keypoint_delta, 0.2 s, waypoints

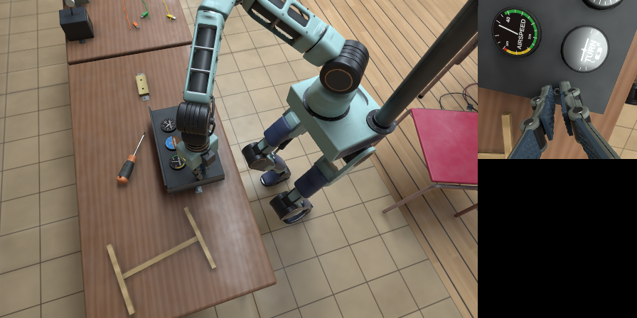R -69 803 367, 0 100 0, 69 0 72, 9. Base. Camera 874, 5 89 46, 100 -6 0

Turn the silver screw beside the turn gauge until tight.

R499501500502500515500500487 B500500500
